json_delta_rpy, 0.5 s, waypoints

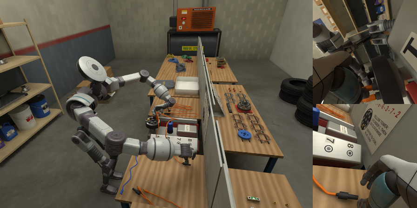R 924 -254 100, 0 5 -100, 54 84 5, 35, tips 21 30 153, 34 85 155, 9 86 154. L 582 204 164, -4 -98 -17, 98 -1 -18, 4, tips 18 -47 152, 37 -69 155, 8 -73 157. Base. Camera 875 -1159 1148, -18 84 -52, 98 18 -4

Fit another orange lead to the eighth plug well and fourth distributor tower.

{"right": {"position": {"x": -21.1, "y": 15.0, "z": -34.7}, "rotation": {"roll": -0.1, "pitch": 0.1, "yaw": 9.8}, "grip": 0.29, "thumb": {"thumb_x": -0.4, "thumb_y": 0.7, "thumb_z": -0.7}, "index": {"index_x": 0.1, "index_y": 0.4, "index_z": -0.2}, "middle": {"middle_x": -0.1, "middle_y": 0.5, "middle_z": 0.4}}, "left": {"position": {"x": 1.4, "y": 0.5, "z": -2.0}, "rotation": {"roll": 0.0, "pitch": -0.3, "yaw": 0.2}, "grip": 0.00, "thumb": {"thumb_x": 10.6, "thumb_y": -46.8, "thumb_z": -26.2}, "index": {"index_x": -9.3, "index_y": 26.2, "index_z": -13.1}, "middle": {"middle_x": -1.1, "middle_y": 29.3, "middle_z": -16.5}}, "base": {"forward": 0.1, "left": -0.1, "turn_left": 0.0}}
